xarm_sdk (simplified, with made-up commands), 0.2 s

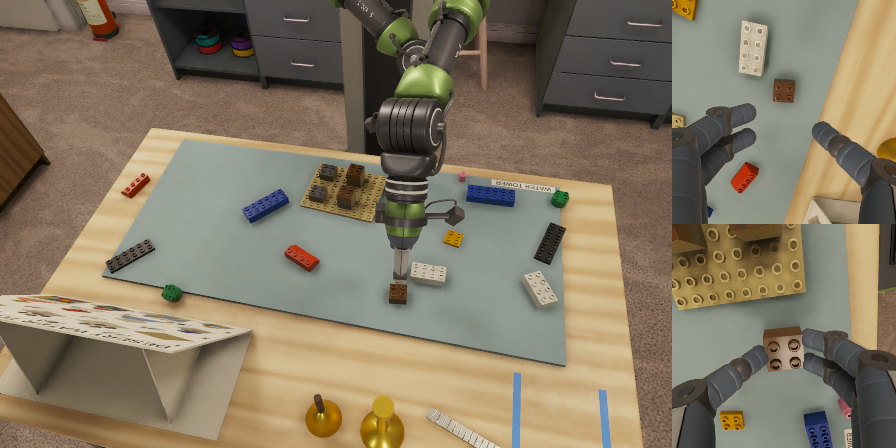R 374 120 61, 0 0 -100, -99 13 0, 25, tips 0 -21 144, 12 21 146, -12 21 147. L 628 153 140, 0 0 -100, 99 12 0, 46, tips 0 33 145, 12 -31 146, -12 -31 146. Base. Camera 1065 198 816, -57 -20 -80, -24 97 -6
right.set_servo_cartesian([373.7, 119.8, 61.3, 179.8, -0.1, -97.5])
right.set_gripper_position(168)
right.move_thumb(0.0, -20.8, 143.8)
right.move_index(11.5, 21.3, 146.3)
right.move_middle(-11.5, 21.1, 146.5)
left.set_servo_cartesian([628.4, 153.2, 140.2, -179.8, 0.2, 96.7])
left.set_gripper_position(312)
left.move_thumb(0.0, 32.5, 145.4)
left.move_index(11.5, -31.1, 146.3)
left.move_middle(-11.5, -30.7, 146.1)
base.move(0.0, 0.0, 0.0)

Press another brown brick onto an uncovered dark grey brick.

right.set_servo_cartesian([373.2, 119.7, 72.4, 179.8, -0.1, -97.5])
right.set_gripper_position(67)
right.move_thumb(0.0, 9.2, 128.8)
right.move_index(11.5, -5.0, 135.4)
right.move_middle(-11.5, -6.9, 134.5)
left.set_servo_cartesian([628.3, 153.1, 140.3, -179.8, 0.1, 96.7])
left.move_thumb(0.0, 31.8, 145.0)
left.move_index(11.5, -30.7, 146.2)
left.move_middle(-11.5, -30.3, 146.0)
base.move(-0.1, 0.0, 0.0)
